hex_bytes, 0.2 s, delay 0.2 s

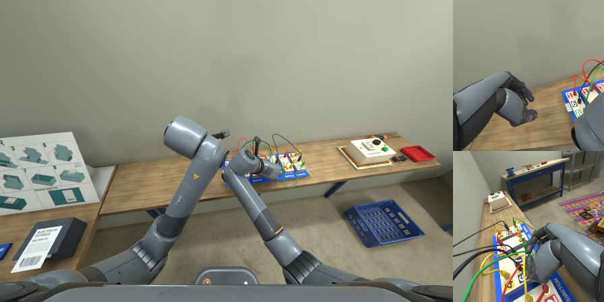R 205 548 407, 26 69 67, 85 16 -50, 0, tips 17 36 108, 25 55 109, 6 44 75, -13 40 67. L -88 409 347, 14 99 5, 41 -2 -91, 17, tips 17 -30 124, 25 -64 125, 6 -64 125, -13 -40 66. Base. Head 0 48. Camera 623, 0 74 67, 100 0 0

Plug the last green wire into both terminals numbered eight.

800800800800800800FF480A8787E17F07D67D38008007E38018007D8800800800800800800D05800800800800800800800800800800800800800800800800800
